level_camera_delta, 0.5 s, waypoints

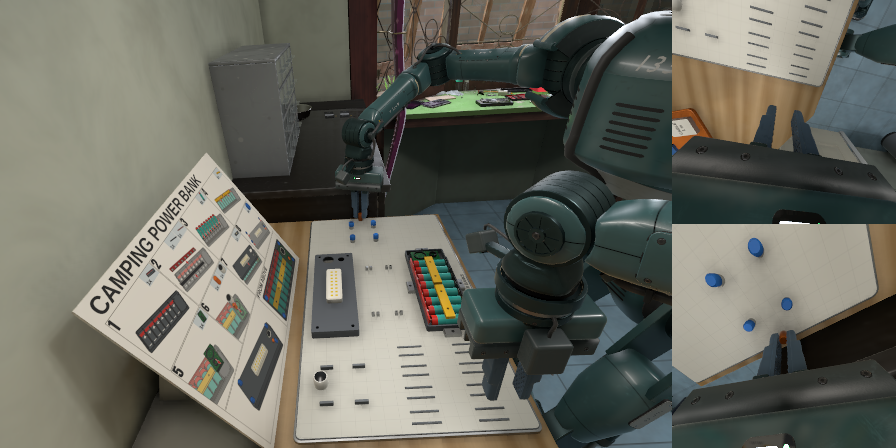R 37 467 823, 0 100 0, -96 0 27, 10. L 164 361 246, 0 100 0, 100 0 1, 23. Base. Camera 499, -3 52 85, 100 5 0

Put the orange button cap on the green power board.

R531466460500499501490 L500500500501499499500 B500500500
